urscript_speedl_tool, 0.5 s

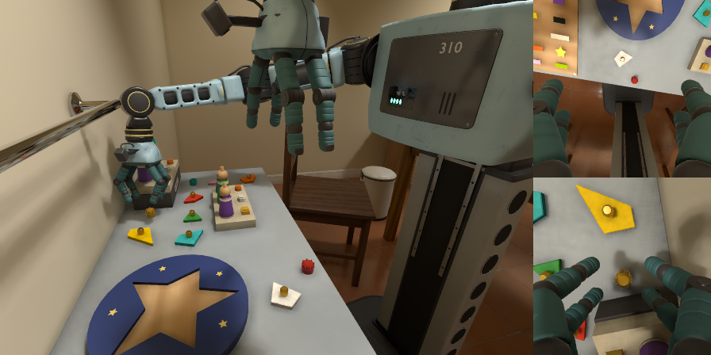R -295 300 576, -1 98 -18, -100 0 3, 43, tips 19 -30 131, 19 30 132, -19 30 131, -19 -29 131. L 22 71 327, 0 100 0, -39 0 92, 112, tips 19 66 131, 19 -66 131, -19 -66 131, -19 66 131. Base. Camera 368, 1 39 92, 100 -2 0

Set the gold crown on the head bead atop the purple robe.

speedl(in_tool([-0.006, 0.004, 0.055, 0.00, 0.00, 0.00]), a=5) # right
rq_move(182) # right
set_thumb([0.000, 0.005, 0.000]) # right
set_index([0.000, -0.011, -0.002]) # right
set_middle([0.000, -0.009, -0.002]) # right
set_ring([0.000, 0.010, -0.002]) # right
speedl(in_tool([0.000, 0.000, 0.000, 0.00, 0.00, 0.00]), a=5) # left
rq_move(0) # left
set_thumb([0.000, 0.000, 0.000]) # left
set_index([0.000, 0.000, 0.000]) # left
set_middle([0.000, 0.000, 0.000]) # left
set_ring([0.000, 0.000, 0.000]) # left
set_base([0.000, 0.000, 0.000])
